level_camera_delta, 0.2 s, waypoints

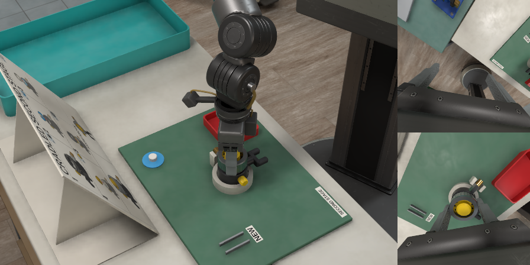R 38 946 884, 0 100 0, 12 0 99, 59. L 384 785 680, 0 100 0, -80 0 59, 110. Camera 1024, -2 70 71, 100 3 0

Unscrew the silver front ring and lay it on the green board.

R500496500500500500490 L500500500500500500500
